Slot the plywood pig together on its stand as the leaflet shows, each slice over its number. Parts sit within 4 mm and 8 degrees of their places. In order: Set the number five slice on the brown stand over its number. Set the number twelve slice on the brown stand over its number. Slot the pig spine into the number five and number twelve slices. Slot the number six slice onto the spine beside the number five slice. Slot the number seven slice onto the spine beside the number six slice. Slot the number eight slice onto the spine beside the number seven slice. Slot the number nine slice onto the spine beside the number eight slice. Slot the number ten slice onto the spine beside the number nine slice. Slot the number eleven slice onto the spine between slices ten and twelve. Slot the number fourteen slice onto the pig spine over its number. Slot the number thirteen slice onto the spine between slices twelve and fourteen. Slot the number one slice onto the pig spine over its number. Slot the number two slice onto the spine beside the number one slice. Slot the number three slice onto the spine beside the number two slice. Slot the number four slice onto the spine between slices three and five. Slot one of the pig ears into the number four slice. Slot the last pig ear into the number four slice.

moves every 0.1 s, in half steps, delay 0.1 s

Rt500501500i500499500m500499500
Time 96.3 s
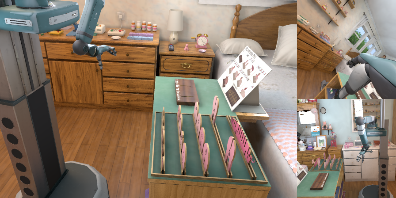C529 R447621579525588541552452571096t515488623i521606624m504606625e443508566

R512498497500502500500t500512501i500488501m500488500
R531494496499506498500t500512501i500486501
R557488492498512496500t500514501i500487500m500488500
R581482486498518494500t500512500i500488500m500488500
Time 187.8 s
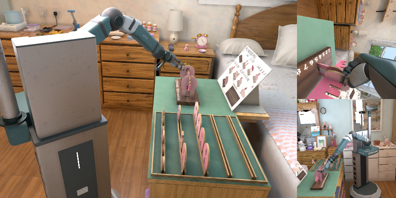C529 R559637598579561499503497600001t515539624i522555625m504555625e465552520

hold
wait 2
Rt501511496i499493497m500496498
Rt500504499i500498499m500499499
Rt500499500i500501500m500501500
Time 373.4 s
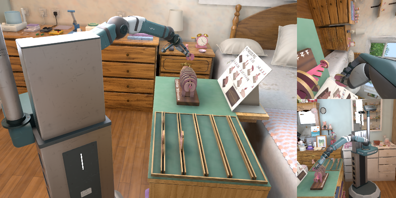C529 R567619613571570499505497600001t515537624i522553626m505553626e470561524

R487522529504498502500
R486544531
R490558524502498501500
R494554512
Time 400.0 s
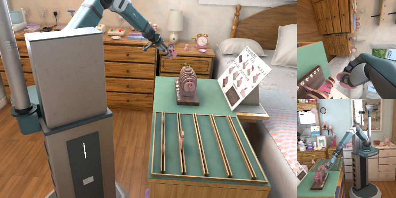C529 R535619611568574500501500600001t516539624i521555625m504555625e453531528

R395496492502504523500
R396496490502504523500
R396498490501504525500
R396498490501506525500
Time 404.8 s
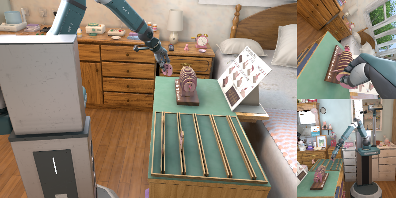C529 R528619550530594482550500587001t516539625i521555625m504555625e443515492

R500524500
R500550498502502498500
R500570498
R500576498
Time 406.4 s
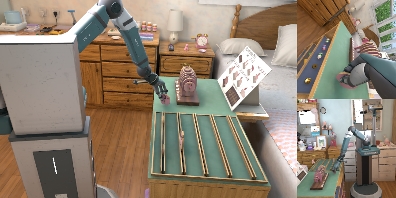C529 R528664550531594483551499586001t516539625i521555625m504555625e465537508

hold
R500508500
R500514498502502500500t500515494m500496498
R500516498
R500514500500500500500
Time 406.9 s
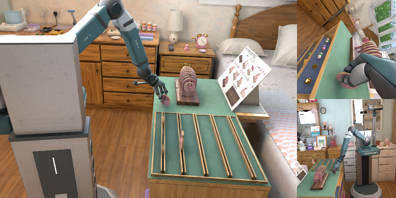C529 R528666550531594484551498586001t515539625i521555625m504555625e466537508

R500508500
R500504500
R498504500500498498500
R498504500498498498500
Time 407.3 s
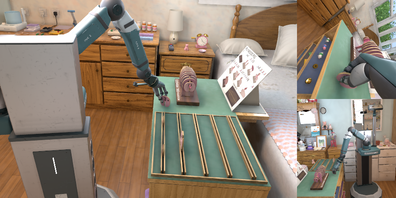C529 R528667550531594484551498586001t515539624i520555625m503555625e467539508

hold
hold
R500500500500500500500
hold
hold
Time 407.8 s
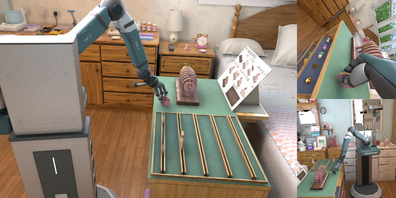C529 R528667550532593484550498586001t515539624i520555625m503555625e467539509

hold
Rt501509497i500494497m501497499
R500502500t500502500i500499500m500499500
R498502500t500498500i500502500m500502500
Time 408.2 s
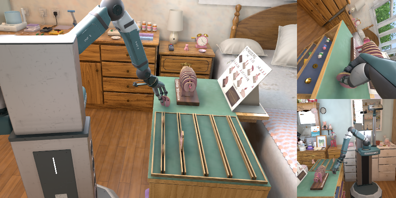C529 R528667550532593484550498586001t515539624i521555625m504555625e467539509

Rt500497500i500504500m499504500
Rt500497500
Rt500498500m500502500
hold
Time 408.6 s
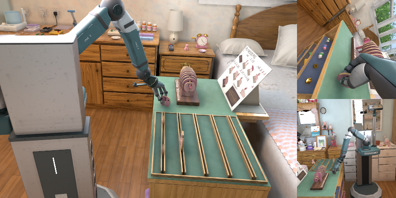C529 R528667550532593484550498587008t514535625i521559625m503559625e467539509

Rt501499500
hold
hold
Rm501500500
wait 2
R494480502498498500500
R488458506498496500500
R488430506
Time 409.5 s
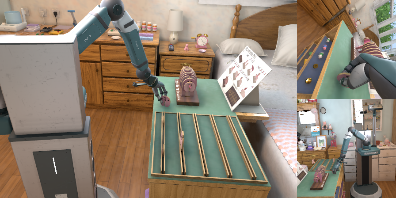C529 R528666550532593483550498587010t515534625i521559625m504559625e466538508

R494410504
R498398502500500500500
R500396500
R500396500
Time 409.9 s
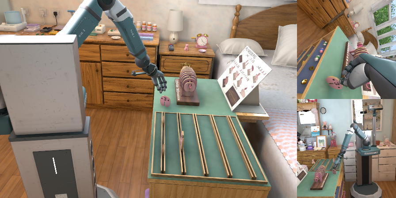C529 R526648551533593484548498588010t515534625i521559625m504559625e457527503

R502398496
R514408482500502496500
R530424462498504494500
R548456440496506490500
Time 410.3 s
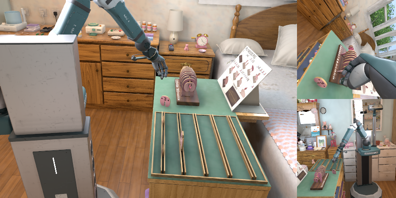C529 R527628549534593484549498587010t515534625i521559625m504559625e446517494

R561484426494506486500
R563500418494506484500
R561502414492506484500
R559502408490506484500
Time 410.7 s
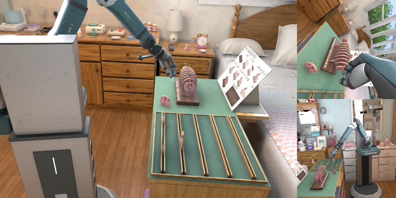C529 R538622536541589479552496585010t515534625i521559625m504559625e446516489

R557502406490508484500
R553502406490508484500
R549502404488508484500
R547502404488508486500
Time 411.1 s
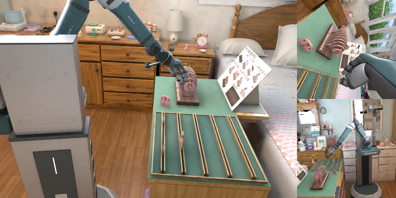C529 R550622517549582471556496583010t515534625i521559625m504559625e450517485

R547502404488508486500
R547500404486508486500
R547500402486508488500
R545502402486508488500
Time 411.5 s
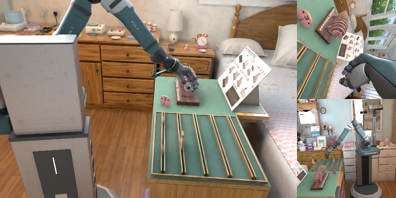C529 R560622498555574462560497580010t515534625i521559625m504559625e455519480

R543502406486508488500
R537502418488508490500
R529500432490506492500
R514502458494504496500
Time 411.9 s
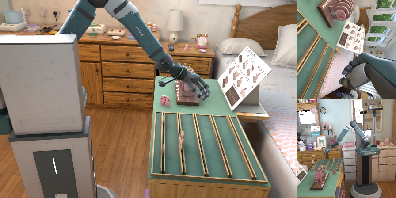C529 R569622479558566452564499577010t515534625i521559625m504559625e460522475

R506500484
hold
hold
hold
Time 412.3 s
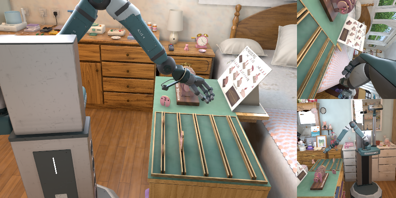C529 R571622474559563449565500576010t515534625i521559625m504559625e462523473

B500500506
B500500515
B500500528
B500500538
R498500502 B500500549
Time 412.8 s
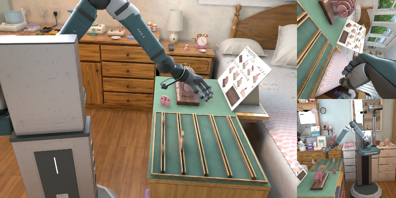C529 R570622480561563452562500578010t515534625i521559625m504559625e461523475

B500500557
R500498502 B500500565
B500500572
R500500502 B500500578
